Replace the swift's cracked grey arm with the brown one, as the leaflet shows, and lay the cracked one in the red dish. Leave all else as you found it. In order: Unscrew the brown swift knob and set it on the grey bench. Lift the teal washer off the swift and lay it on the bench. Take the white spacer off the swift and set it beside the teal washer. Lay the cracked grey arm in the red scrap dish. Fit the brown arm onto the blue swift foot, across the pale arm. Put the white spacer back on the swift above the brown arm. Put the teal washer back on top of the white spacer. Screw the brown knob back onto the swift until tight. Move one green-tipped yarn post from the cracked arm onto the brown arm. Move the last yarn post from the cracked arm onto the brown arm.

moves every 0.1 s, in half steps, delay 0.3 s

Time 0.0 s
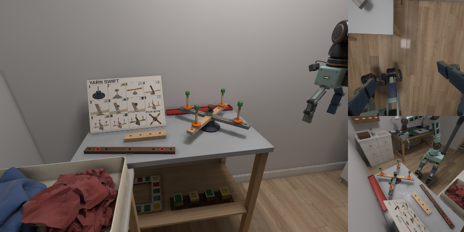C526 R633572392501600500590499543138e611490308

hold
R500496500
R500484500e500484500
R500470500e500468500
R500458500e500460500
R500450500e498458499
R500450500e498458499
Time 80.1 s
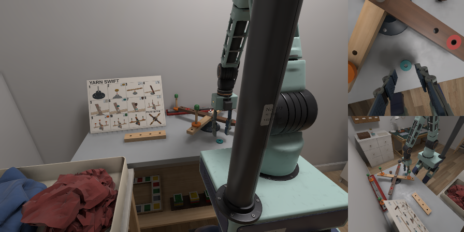C526 R554606426500600500599500514048e556461381

R500510500
R499522502
R501534503
R500540504
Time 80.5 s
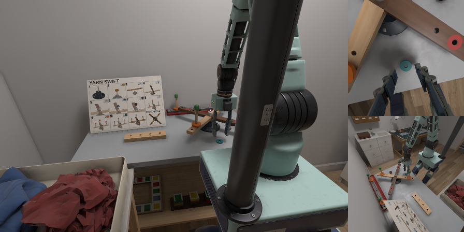C526 R554607426500600500599500514048e556461382

R499536502500502500500
R500524500500502500479
R500510500
hold
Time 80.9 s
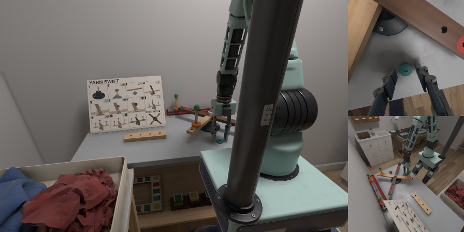C526 R554614427500600500599500514048e555465390

hold
R500502500
hold
R500502500500498500492
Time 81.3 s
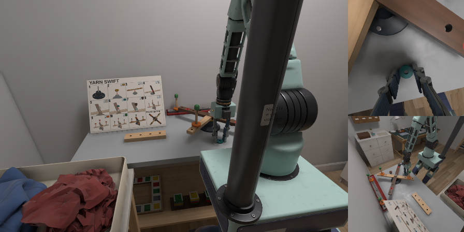C526 R554616427500600500599500514033e555466391

hold
R500502500500500500500
hold
hold
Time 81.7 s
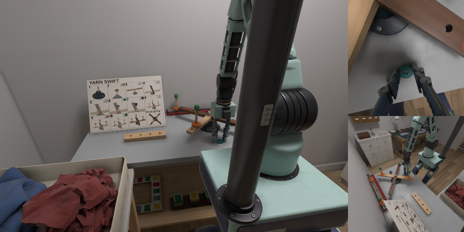C526 R554616427500600500599500514033e555466391

R499488502
R497470507
R495446524
R491426541
R490412550
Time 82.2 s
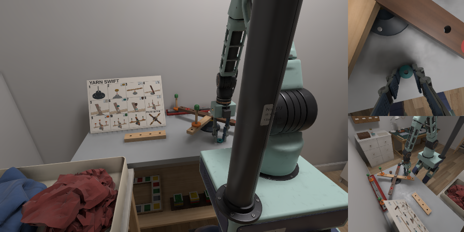C526 R554613428500600500599500514033e555465388

R490408554
R490416565
R490428577
R489450590
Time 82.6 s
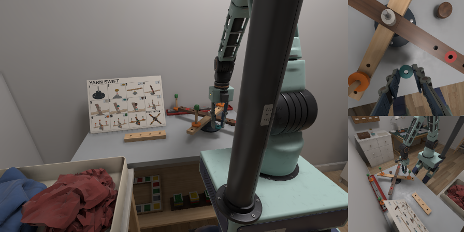C526 R552595438500600500599500514033e556460379

R488470594
R489490579
R491504557
R496514528
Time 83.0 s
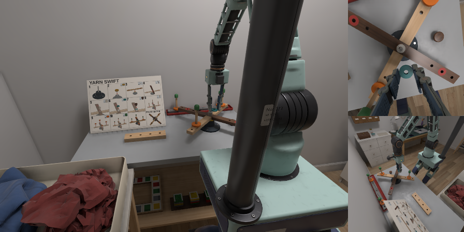C526 R550582456500600499599500514033e555463385

R499516508
R500512500
hold
hold
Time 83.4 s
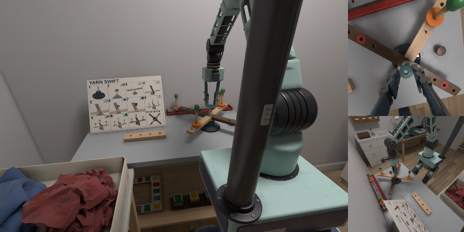C526 R549584464500600500599500514033e554466391

hold
R499502502
R500504504
R501510503
R500514500
R500520500
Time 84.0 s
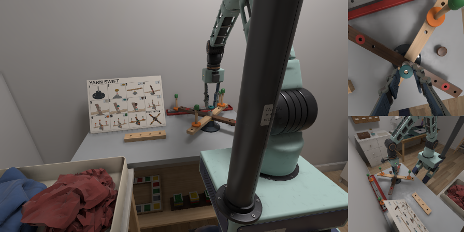C526 R549585464500600500599500514033e553467392

R500524500
R500524500
R501520498
R500512500
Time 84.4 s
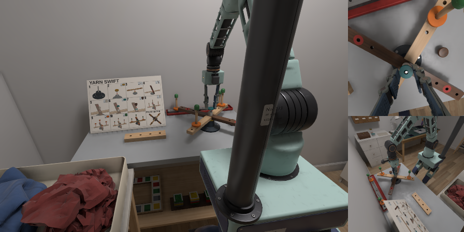C526 R549589464500600500599500514033e553468394

R500506500
hold
hold
R500500500
